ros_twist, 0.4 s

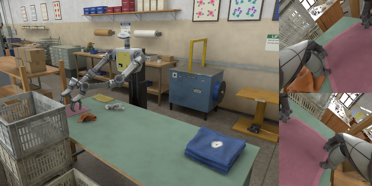R 836 -125 845, 2 -1 -100, 100 -7 3, 49, tips 13 18 134, 25 84 135, 6 84 136, -11 84 132. L 851 78 842, 1 0 -100, -100 7 -1, 49, tips 13 -18 134, 25 -84 135, 6 -83 135, -11 -84 132. Base. Camera 1750 1651 1600, -71 -62 -33, -65 76 -1

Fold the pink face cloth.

right_twist: {linear: {x: 0.001, y: 0.001, z: -0.016}, angular: {x: 0.00, y: 0.00, z: 0.00}}
right_gripper: {position: 0.049}
right_thumb: {thumb_x: 0.000, thumb_y: 0.000, thumb_z: 0.000}
right_index: {index_x: 0.000, index_y: 0.000, index_z: 0.000}
right_middle: {middle_x: 0.000, middle_y: 0.000, middle_z: 0.000}
right_ring: {ring_x: 0.000, ring_y: 0.000, ring_z: 0.000}
left_twist: {linear: {x: -0.001, y: 0.001, z: -0.018}, angular: {x: 0.00, y: 0.00, z: 0.00}}
left_gripper: {position: 0.049}
left_thumb: {thumb_x: 0.000, thumb_y: 0.000, thumb_z: 0.000}
left_index: {index_x: 0.000, index_y: 0.000, index_z: 0.000}
left_middle: {middle_x: 0.000, middle_y: 0.000, middle_z: 0.000}
left_ring: {ring_x: 0.000, ring_y: 0.000, ring_z: 0.000}
cmd_vel: {linear: {x: 0.000, y: 0.000}, angular: {z: 0.000}}
